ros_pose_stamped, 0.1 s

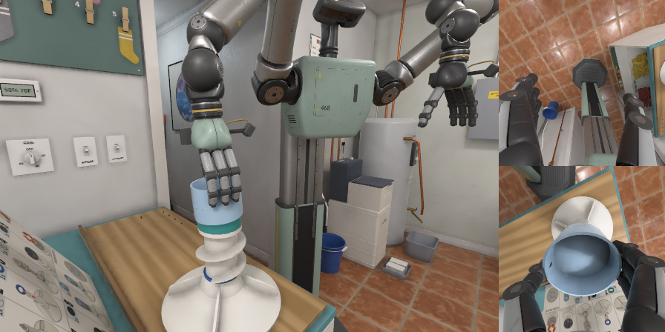R 379 -475 280, -1 7 -100, 99 15 0, 97, tips 0 -58 145, 23 52 147, 0 57 147, -23 52 147. L 381 153 412, 0 0 -100, 0 -100 0, 126, tips 0 76 145, 23 -74 147, 0 -74 147, -23 -74 147. Base. Camera 856 -541 425, -94 28 -20, 28 96 -1
right_pose: {position: {x: 0.3792, y: -0.4746, z: 0.2798}, orientation: {x: -0.653, y: -0.757, z: -0.023, w: 0.026}}
right_gripper: {position: 0.0967}
right_thumb: {thumb_x: 0.0000, thumb_y: -0.0576, thumb_z: 0.1449}
right_index: {index_x: 0.0230, index_y: 0.0523, index_z: 0.1466}
right_middle: {middle_x: 0.0000, middle_y: 0.0568, middle_z: 0.1467}
right_ring: {ring_x: -0.0230, ring_y: 0.0516, ring_z: 0.1467}
left_pose: {position: {x: 0.3815, y: 0.1528, z: 0.4121}, orientation: {x: -1.000, y: -0.001, z: 0.001, w: 0.000}}
left_gripper: {position: 0.1261}
left_thumb: {thumb_x: 0.0000, thumb_y: 0.0757, thumb_z: 0.1449}
left_index: {index_x: 0.0230, index_y: -0.0740, index_z: 0.1465}
left_middle: {middle_x: 0.0000, middle_y: -0.0740, middle_z: 0.1465}
left_ring: {ring_x: -0.0230, ring_y: -0.0741, ring_z: 0.1465}
base: {forward: 0.0000, left: 0.0000, turn_left: 0.000}

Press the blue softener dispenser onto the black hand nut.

right_pose: {position: {x: 0.3787, y: -0.4724, z: 0.2792}, orientation: {x: -0.653, y: -0.757, z: -0.018, w: 0.024}}
right_gripper: {position: 0.0818}
right_thumb: {thumb_x: 0.0000, thumb_y: -0.0358, thumb_z: 0.1451}
right_index: {index_x: 0.0230, index_y: 0.0396, index_z: 0.1466}
right_middle: {middle_x: 0.0000, middle_y: 0.0430, middle_z: 0.1477}
right_ring: {ring_x: -0.0230, ring_y: 0.0389, ring_z: 0.1467}
left_pose: {position: {x: 0.3815, y: 0.1530, z: 0.4121}, orientation: {x: -1.000, y: -0.001, z: 0.001, w: 0.000}}
base: {forward: 0.0000, left: 0.0001, turn_left: 0.000}
